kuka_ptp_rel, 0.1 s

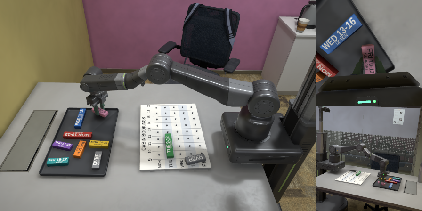R joints 11 86 17 0 78 20, 801 -214 45, 0 0 -100, -51 -86 0, 31. Torso joints 483. Base. Camera 482 793 932, 0 -77 -64, -100 -1 1

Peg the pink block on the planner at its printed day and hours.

PTP_REL {A1 -0.10, A2 -3.73, A3 6.15, A4 0.01, A5 -2.38, A6 -2.88}
GRIP(20.9)
